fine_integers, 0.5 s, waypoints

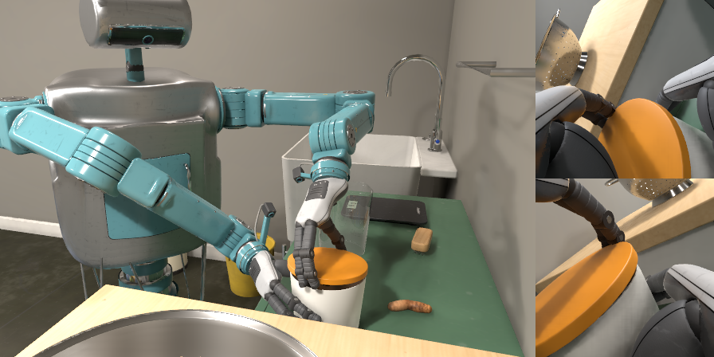R 601 167 840, 67 69 -29, 72 -70 0, 96, tips 16 -11 123, 21 109 122, 4 106 125. L 607 171 903, 31 10 -95, -50 86 -7, 96, tips 16 24 117, 22 -113 120, 3 -112 122. Camera 1095 -193 1231, -84 45 -29, 47 88 -1
60111,16749,83959,-20361,-8626,-15079,9600,1613,-1137,12286,2094,10896,12214,402,10647,12483,60707,17122,90288,-7472,27145,151,9600,1563,2407,11705,2184,-11302,11997,343,-11226,12195

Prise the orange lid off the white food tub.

60117,16739,83963,-20358,-8623,-15085,9034,1584,-899,12331,2104,10564,12333,411,10409,12560,61255,15545,92718,-7468,27140,157,9600,1361,1430,12010,2035,-10551,12251,505,-10700,12290
